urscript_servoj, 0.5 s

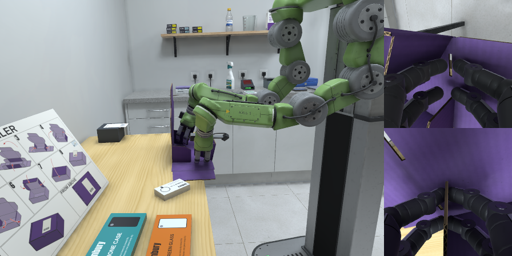R joints 10 -19 51 74 24 -104 -37, 520 -311 24, 31 -20 -93, 52 85 -1, 0, tips 18 -7 145, 18 5 145, -18 3 144, -18 -8 145. L joints -18 -8 58 46 66 -105 -49, 486 -73 28, -3 -56 -83, 18 81 -55, 5, tips 18 12 147, 18 -9 145, -18 -13 146, -18 12 147. Torso joints 722. Base. Camera 707 859 404, -19 -95 -26, -98 21 -4
servoj([0.1748, -0.3367, 0.8911, 1.2988, 0.4235, -1.8099, -0.6466]) # right
rq_move(255) # right
set_thumb([0.018, -0.007, 0.145]) # right
set_index([0.018, 0.005, 0.145]) # right
set_middle([-0.018, 0.003, 0.144]) # right
set_ring([-0.018, -0.008, 0.145]) # right
servoj([-0.3081, -0.1468, 1.0132, 0.8085, 1.1501, -1.8348, -0.8632]) # left
rq_move(245) # left
set_thumb([0.018, 0.012, 0.147]) # left
set_index([0.018, -0.009, 0.145]) # left
set_middle([-0.018, -0.013, 0.146]) # left
set_ring([-0.018, 0.012, 0.147]) # left
set_torso([0.722])
set_base([0.000, 0.000, 0.0000])

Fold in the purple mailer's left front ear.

servoj([0.1779, -0.3253, 0.8721, 1.2723, 0.4284, -1.8032, -0.6542]) # right
set_thumb([0.019, 0.024, 0.124]) # right
set_index([0.018, -0.037, 0.110]) # right
set_middle([-0.018, -0.038, 0.109]) # right
set_ring([-0.018, 0.036, 0.111]) # right
servoj([-0.5296, 0.0083, 1.0086, 0.6843, 0.8755, -1.8967, -0.5903]) # left
rq_move(232) # left
set_index([0.018, -0.015, 0.147]) # left
set_middle([-0.018, -0.012, 0.146]) # left
set_base([0.000, 0.000, -0.0002])
